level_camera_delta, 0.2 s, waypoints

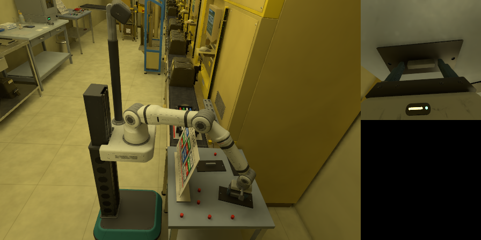R 442 1024 771, 4 98 21, -98 -1 21, 89. Base. Camera 1048, 6 56 83, 99 -10 0

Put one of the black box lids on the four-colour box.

R500500500500500500470 B500500500
